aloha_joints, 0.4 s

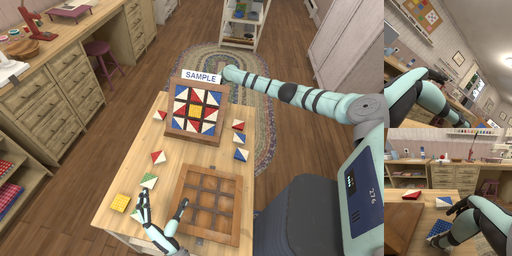R joints 49 50 -16 50 106 -58 20, 675 -386 44, 14 66 -74, 98 -22 0, 35, tips 13 6 106, 13 72 106, 5 36 62. L joints 25 60 -21 113 44 12 93, 537 189 254, 22 -97 14, -92 -25 -29, 81, tips 13 10 103, 18 -89 104, 3 -89 105. Torso joints 206. Base. Camera 430 315 705, 22 -59 -77, -92 -38 3
[0.440, 1.054, -0.367, 1.965, 0.770, 0.209, 1.632, 1.00, 0.013, 0.010, 0.103, 0.018, -0.089, 0.104, 0.003, -0.089, 0.105, 0.848, 0.865, -0.275, 0.867, 1.857, -1.007, 0.351, 0.44, 0.013, 0.006, 0.106, 0.013, 0.072, 0.106, 0.005, 0.036, 0.062, 0.206, 0.000, 0.000, 0.000]

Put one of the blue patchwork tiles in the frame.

[0.441, 1.054, -0.369, 1.963, 0.769, 0.211, 1.632, 1.00, 0.013, 0.010, 0.103, 0.018, -0.089, 0.104, 0.003, -0.089, 0.105, 0.848, 0.864, -0.277, 0.866, 1.849, -0.999, 0.350, 0.57, 0.013, -0.001, 0.105, 0.013, 0.079, 0.106, 0.005, 0.036, 0.062, 0.206, 0.000, 0.000, 0.000]
